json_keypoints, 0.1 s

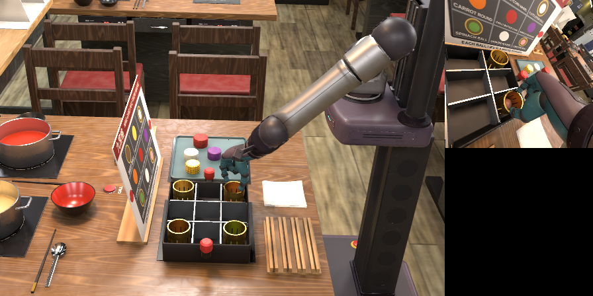R 426 248 99, 0 0 -100, 71 -70 0, 24, tips 15 20 125, 15 74 126, 7 44 71, -10 41 63, -21 39 57. Base. Camera 473 1589 1060, -1 -84 -54, -100 -1 3
{"arm": {"points": [425.9, 247.8, 218.6, 410.1, 263.0, 98.6, 441.7, 232.0, 98.7], "thumb": [14.8, 19.8, 124.6], "index": [14.6, 74.3, 125.7], "middle": [6.7, 43.7, 71.0], "ring": [-9.6, 41.0, 63.2], "little": [-21.1, 39.5, 57.4]}, "base": [0.0, 0.0, 0.000]}

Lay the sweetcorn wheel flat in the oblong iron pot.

{"arm": {"points": [426.8, 246.0, 222.9, 411.3, 260.7, 102.9, 442.1, 230.5, 103.0], "thumb": [14.8, 20.2, 123.7], "index": [14.6, 73.5, 124.9], "middle": [6.6, 43.8, 73.3], "ring": [-9.6, 41.3, 64.9], "little": [-21.0, 39.5, 59.3]}}
